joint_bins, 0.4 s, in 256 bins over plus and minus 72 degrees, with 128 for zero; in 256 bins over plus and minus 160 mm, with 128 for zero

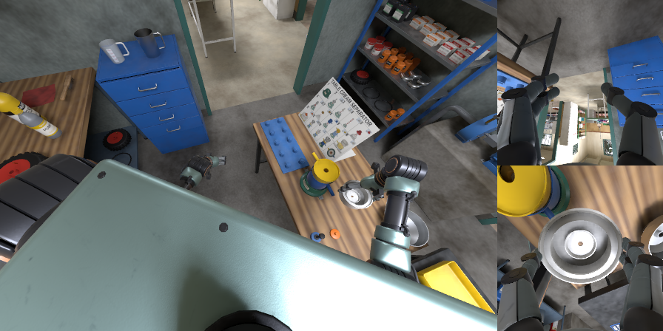R joints 11 15 96 14 -106 82, 472 -321 238, 1 -1 -100, 17 -99 1, 114, tips 0 -65 147, 12 66 148, -12 66 148. L joints -18 14 98 -1 -45 -66, 448 346 137, 58 16 -80, -26 97 0, 63, tips 0 41 146, 12 -39 147, -12 -39 147. Torso joints 922. Base. Camera 111 23 903, 42 17 -89, 37 -93 0

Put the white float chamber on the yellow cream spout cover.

147 105 112 104 125 126 201 128 128 128 128 128 128 128 129 128 128 128 128 128 128 128 128 128 128 128 128 128 128 128 128 128 128 128 128 128
